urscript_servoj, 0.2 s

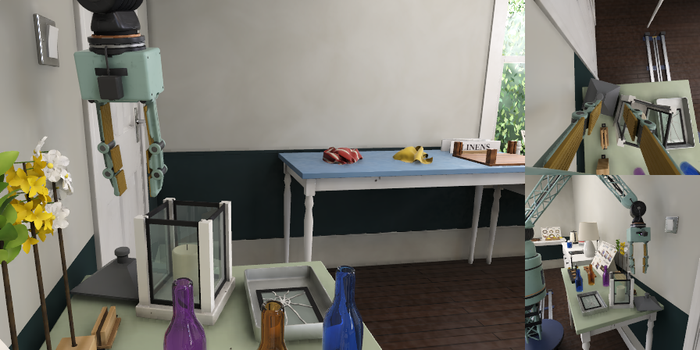R joints 36 42 94 -16 40 -102, 689 -551 227, -3 -19 -98, -98 21 -1, 56. Torso joints 150. Camera 565 215 399, -15 -97 -21, -99 15 0
servoj([0.6281, 0.7412, 1.6352, -0.2716, 0.7001, -1.7808])
rq_move(174)
set_torso([0.150])

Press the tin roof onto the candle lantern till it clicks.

servoj([0.5904, 0.7924, 1.5958, -0.4234, 0.6584, -1.6740])
